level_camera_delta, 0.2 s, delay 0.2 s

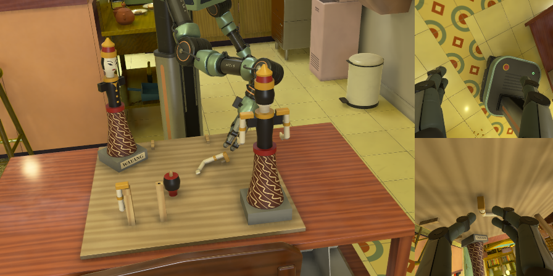R 26 673 1253, -50 84 -18, 4 -19 -98, 28, tips 0 -23 146, 12 22 147, -12 22 147. L 200 993 2180, 16 95 -27, -42 -19 -89, 126, tips 0 75 145, 12 -74 147, -12 -74 147. Base. Camera 1571, -3 46 89, 100 6 0

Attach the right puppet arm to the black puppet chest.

R491520499501496498501t500499500i500500500m500500500 L500500500 B500500500
